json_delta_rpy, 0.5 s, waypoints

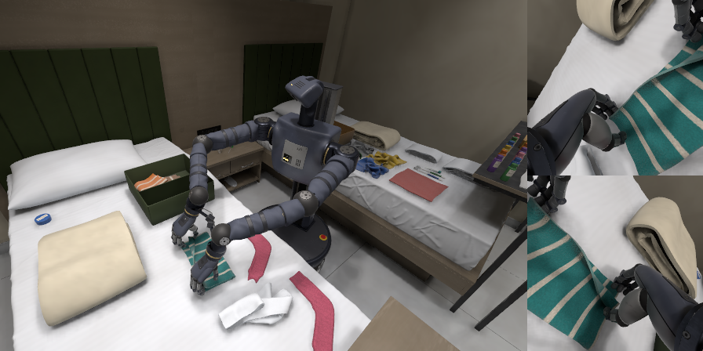R 646 -154 607, -23 -6 -97, 96 -19 -21, 39, tips 15 20 124, 21 73 126, 4 74 125, -12 74 122, -28 75 109. L 723 47 606, -15 18 -97, -88 42 21, 38, tips 15 -20 124, 21 -73 125, 4 -73 125, -12 -74 122, -28 -76 109. Base. Camera 1055 478 1437, -68 -47 -56, -60 79 7

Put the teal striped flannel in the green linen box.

{"right": {"position": {"x": 37.5, "y": -7.9, "z": 9.5}, "rotation": {"roll": -4.4, "pitch": -24.4, "yaw": 0.7}, "thumb": {"thumb_x": 0.0, "thumb_y": -0.2, "thumb_z": 0.0}, "index": {"index_x": -0.1, "index_y": 0.4, "index_z": -0.1}, "middle": {"middle_x": 0.0, "middle_y": -0.1, "middle_z": 0.0}, "ring": {"ring_x": 0.4, "ring_y": 0.2, "ring_z": -0.4}, "little": {"little_x": 0.1, "little_y": 0.1, "little_z": 0.0}}, "left": {"position": {"x": 37.6, "y": -7.3, "z": 10.1}, "rotation": {"roll": -12.0, "pitch": -22.2, "yaw": 2.7}, "thumb": {"thumb_x": -0.2, "thumb_y": 0.7, "thumb_z": 0.0}, "index": {"index_x": -0.1, "index_y": 0.1, "index_z": 0.0}, "middle": {"middle_x": 0.0, "middle_y": -0.3, "middle_z": -0.1}, "ring": {"ring_x": 0.0, "ring_y": -0.6, "ring_z": -0.1}, "little": {"little_x": 0.1, "little_y": -0.1, "little_z": 0.0}}, "base": {"forward": 0.1, "left": 0.0, "turn_left": 0.0}}
